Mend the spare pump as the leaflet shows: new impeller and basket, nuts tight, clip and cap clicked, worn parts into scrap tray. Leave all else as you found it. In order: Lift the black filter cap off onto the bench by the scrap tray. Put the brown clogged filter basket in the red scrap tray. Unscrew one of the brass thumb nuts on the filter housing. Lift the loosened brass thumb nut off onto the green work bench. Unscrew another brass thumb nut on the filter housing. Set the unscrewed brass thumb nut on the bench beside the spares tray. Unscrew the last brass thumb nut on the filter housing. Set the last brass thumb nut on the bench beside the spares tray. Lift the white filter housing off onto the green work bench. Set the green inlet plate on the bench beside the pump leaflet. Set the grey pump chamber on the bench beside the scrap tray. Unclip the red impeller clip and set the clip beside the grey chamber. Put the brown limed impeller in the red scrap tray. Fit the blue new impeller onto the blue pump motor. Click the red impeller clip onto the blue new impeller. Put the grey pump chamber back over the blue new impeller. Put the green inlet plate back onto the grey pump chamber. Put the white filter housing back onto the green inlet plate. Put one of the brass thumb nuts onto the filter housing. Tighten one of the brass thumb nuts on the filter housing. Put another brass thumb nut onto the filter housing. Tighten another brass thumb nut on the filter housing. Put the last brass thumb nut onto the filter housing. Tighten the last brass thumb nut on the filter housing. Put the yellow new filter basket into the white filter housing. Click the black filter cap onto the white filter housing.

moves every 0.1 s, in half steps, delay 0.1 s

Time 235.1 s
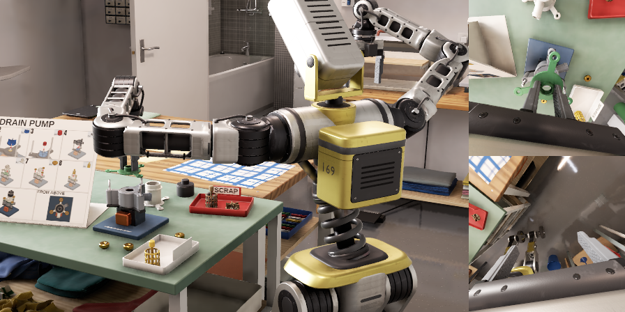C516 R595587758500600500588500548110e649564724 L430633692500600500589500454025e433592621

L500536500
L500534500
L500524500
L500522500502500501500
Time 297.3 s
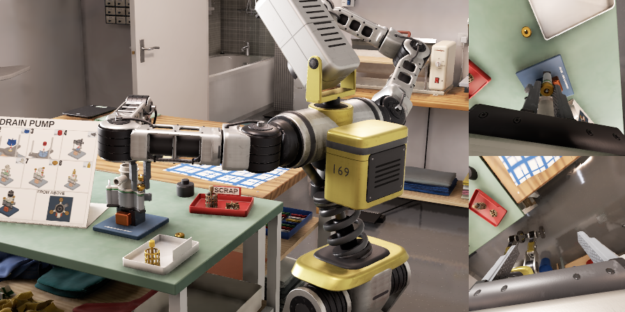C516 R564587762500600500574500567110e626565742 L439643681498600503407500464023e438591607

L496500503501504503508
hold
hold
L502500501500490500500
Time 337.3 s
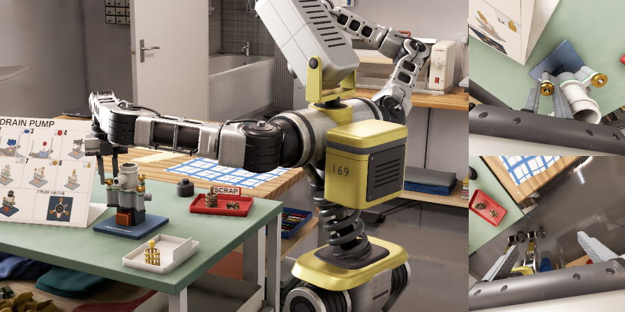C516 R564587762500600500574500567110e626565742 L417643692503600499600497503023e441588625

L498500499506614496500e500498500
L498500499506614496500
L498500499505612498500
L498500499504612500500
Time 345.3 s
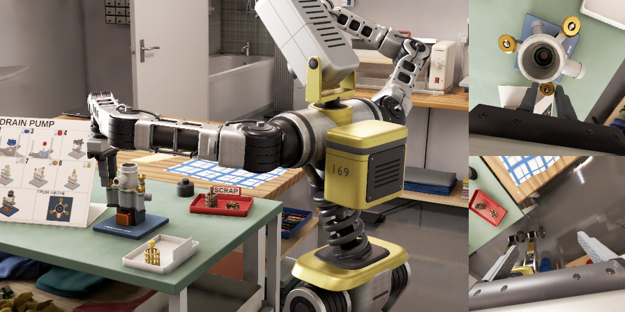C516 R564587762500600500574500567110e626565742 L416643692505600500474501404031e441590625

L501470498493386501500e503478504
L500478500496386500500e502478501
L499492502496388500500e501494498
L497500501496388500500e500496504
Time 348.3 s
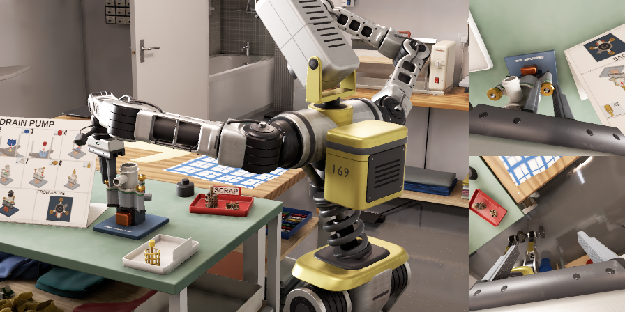C516 R564587762500600500574500567110e626565742 L417643692504600500434503575023e441585625

L500498500505608498500
L500498500505612498500
L500498500507614499500
L499500502507614499500
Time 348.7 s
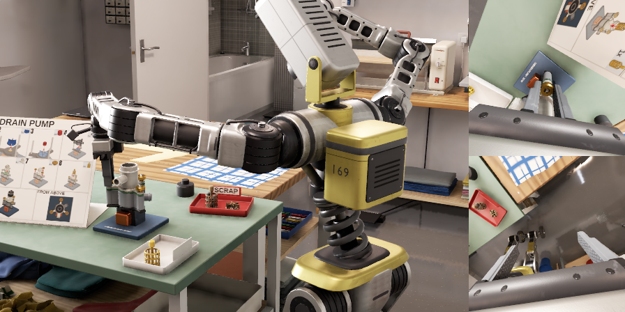C516 R564587762500600500574500567110e626565742 L417644692505600499514501599023e441586626

L500500500507612499500
L500500500508612497500
L500500500508614497500
L500500500508614497500e499500493
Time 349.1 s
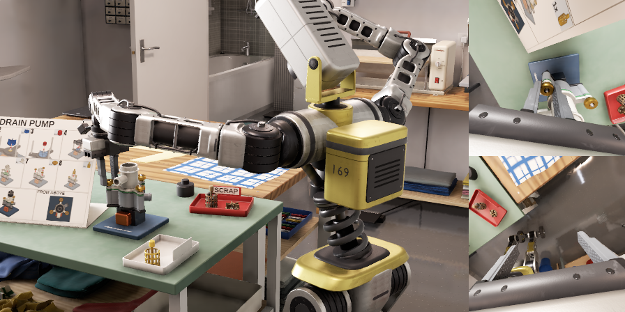C516 R564587762500600500574500567110e626565742 L417643692504600498578498563023e441587626

L500500500508612497500
L500500500506612496500
L500500500506614496500
L500500500506614496500
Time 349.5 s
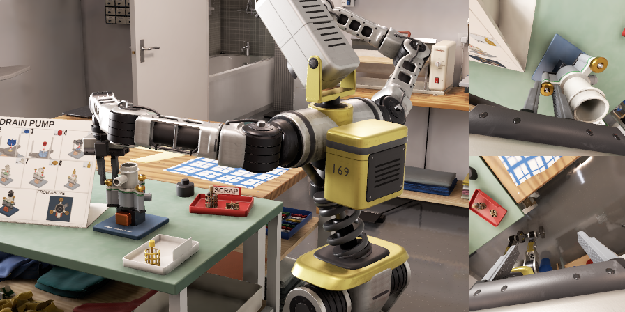C516 R564587762500600500574500567110e626564743 L417644692503600499596497472023e441588625

L500500500506612496500
L500500500504612495500
L500500500504614497500
L500500500505614498500
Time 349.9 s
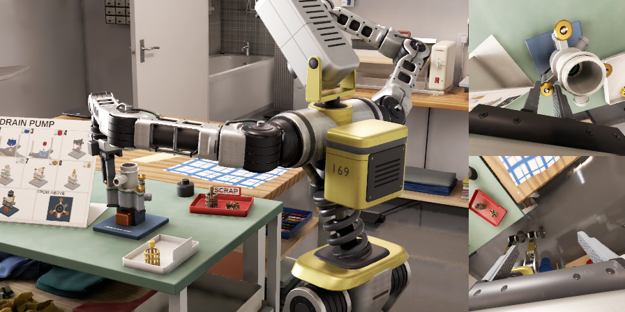C516 R564587762500600500574500567110e626565743 L417644692504600500551498414023e441589625

L500500500505614498500
L500500500507614499500e499494502
L500500500507612499500
L500500500507604499500
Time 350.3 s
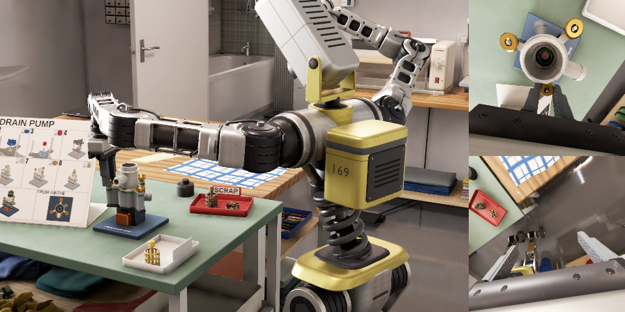C516 R564588762500600500574500567110e626565742 L417644692505600499458501409023e441589626

L500500500505566498500
L500500500504524497510
L500500500503504499508
L500500500503492499500
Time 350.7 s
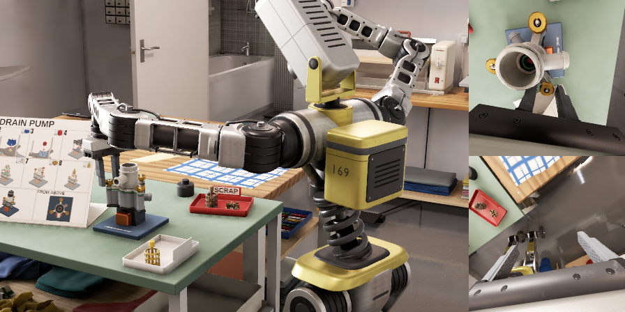C516 R564587762500600500574500567110e626565742 L417644692504600499426503433033e441590626

L500500500498452499500
L500500500496410500500
L500500500496390500500
L500498500496388500500
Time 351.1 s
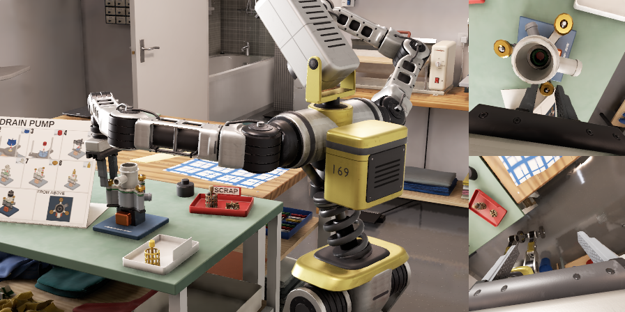C516 R564587762500600500574500567110e626565742 L416644692505600500463501407031e441590625

L500484500496388500500
L500472500493386501500
L500478500493386501500
L499492502495388502500
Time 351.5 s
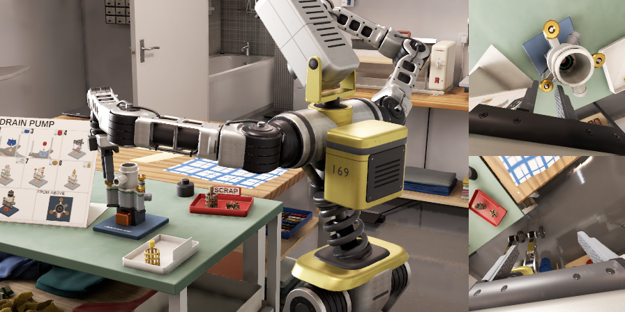C516 R564587762500600500574500567110e626565742 L416640692505600500537498407031e441588625

L497500501496388500500e501492498
L497500501496386500500
L497500501496386500500
L500500500493388501500
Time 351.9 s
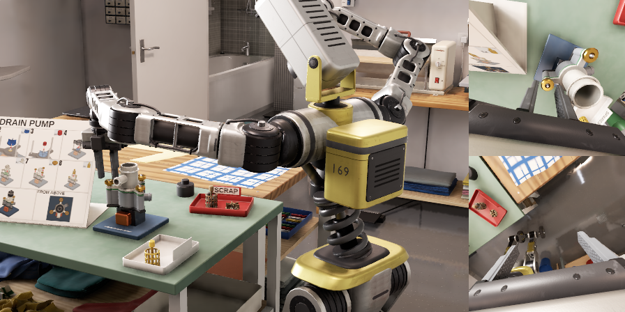C516 R564587762500600500574500567110e626564743 L416639692505600500597495477031e441586626

L501500498493388501500
L504500500495386502500
L503500499496386500500
L500502500496388500500e501488503
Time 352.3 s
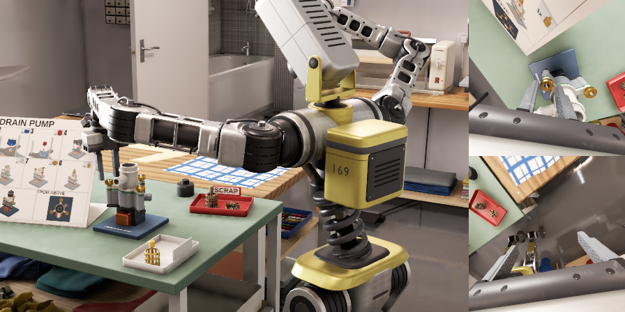C516 R564587762500600500574500567110e626564743 L417639692505600500581496559031e441586625

L500516500493388501500
L502528501493386501500
L500522500496386500500
L500508500496388500500
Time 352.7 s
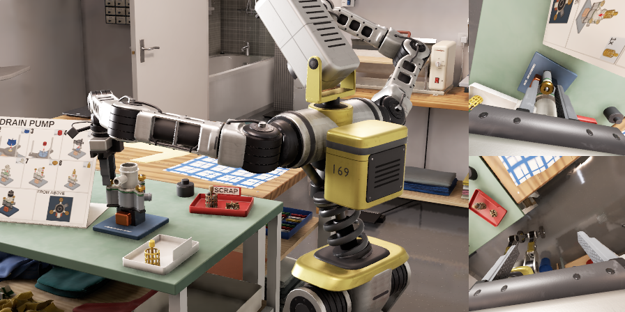C516 R564587762500600500574500567110e626565742 L417643692505600499508500600031e441585626

L500500500493388501500
L500498500495394502500
L500500500497434501500
hold
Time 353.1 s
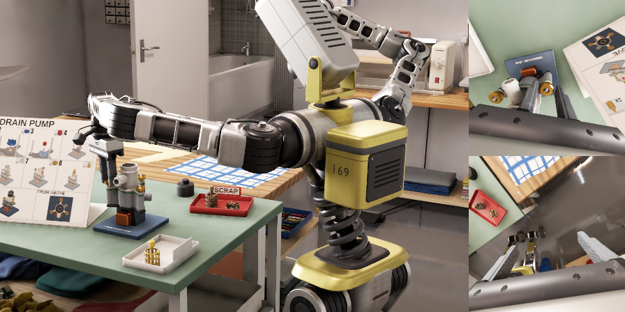C516 R564587762500600500574500567110e626565742 L417644692505600500440503580031e441585625

hold
L500500500500500500500
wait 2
L500500500500500500469
hold
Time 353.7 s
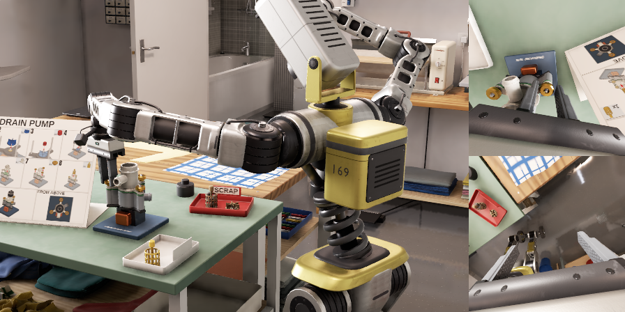C516 R564587762500600500574500567110e626565742 L416644692505600500432503574031e441585625

hold
hold
L500500500500508500500
L499500502503548499500
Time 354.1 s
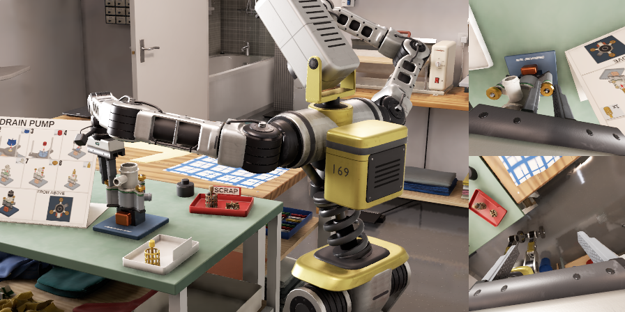C516 R564587762500600500574500567110e626565742 L416644692505600500432503574023e441585625

L499498502504590500500
L499498502504610500500
L500498500507614499500
L500500500507614499500
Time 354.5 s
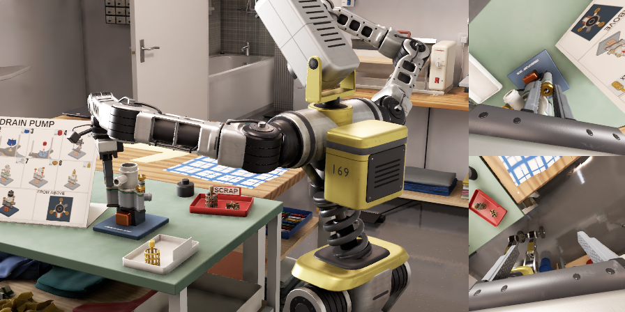C516 R564587762500600500574500567110e626565742 L416644692504600499483502598023e441586626

L500500500507614499500
L500500500507614499500
L500500500508614497500e499498497
L500500500508614497500
